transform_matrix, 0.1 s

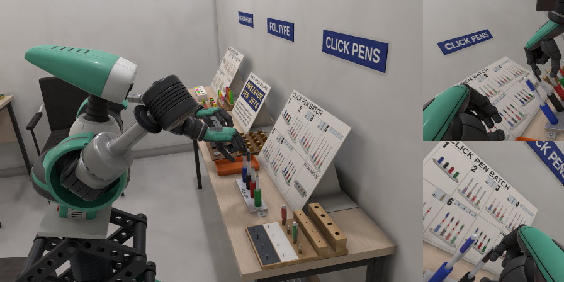R 508 -12 939, 42 -8 -90, 89 -16 43, 15, tips 15 25 124, 15 67 125, 6 44 74, -10 41 66, -22 39 59. L 502 195 939, 44 -52 -74, -56 49 -67, 8, tips 15 -35 125, 21 -58 125, 4 -59 126, -12 -59 122, -28 -61 110. Base. Camera 301 -1034 1446, 11 91 -40, 98 -16 -8
right matrix: 0.180 0.889 0.421 0.508 0.984 -0.160 -0.082 -0.012 -0.006 0.429 -0.903 0.939; gripper: 0.015; thumb: 0.015 0.025 0.124; index: 0.015 0.067 0.125; middle: 0.006 0.044 0.074; ring: -0.010 0.041 0.066; little: -0.022 0.039 0.059
left matrix: -0.705 -0.558 0.438 0.502 -0.705 0.485 -0.517 0.195 0.076 -0.673 -0.736 0.939; gripper: 0.008; thumb: 0.015 -0.035 0.125; index: 0.021 -0.058 0.125; middle: 0.004 -0.059 0.126; ring: -0.012 -0.059 0.122; little: -0.028 -0.061 0.110
base: 0.000 0.000 0.000

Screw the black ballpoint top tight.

right matrix: 0.179 0.890 0.420 0.515 0.984 -0.159 -0.082 -0.005 -0.006 0.428 -0.904 0.938; gripper: 0.016; index: 0.015 0.068 0.125; middle: 0.006 0.043 0.074; ring: -0.010 0.041 0.065
left matrix: -0.704 -0.559 0.438 0.503 -0.706 0.485 -0.517 0.195 0.076 -0.673 -0.736 0.939; index: 0.021 -0.058 0.126
